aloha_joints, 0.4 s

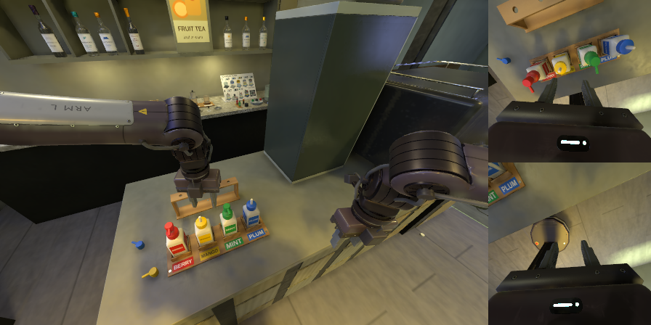R joints 142 66 -128 136 -84 21 -30, 341 -263 221, 0 0 -100, 8 -100 0, 44. L joints 129 30 -119 110 -71 28 -15, 450 119 240, 0 0 -100, -1 -100 0, 48. Torso joints 823. Base. Camera 141 -2 646, 78 0 -63, 0 -100 0
[2.251, 0.527, -2.071, 1.917, -1.246, 0.494, -0.259, 0.44, 2.473, 1.159, -2.228, 2.378, -1.466, 0.361, -0.531, 0.40, 0.823, 0.000, 0.000, 0.000]

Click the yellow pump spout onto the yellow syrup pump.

[2.419, 0.824, -2.205, 2.167, -1.287, 0.468, -0.701, 0.44, 2.472, 1.159, -2.229, 2.377, -1.466, 0.359, -0.533, 0.40, 0.823, 0.000, 0.000, 0.000]
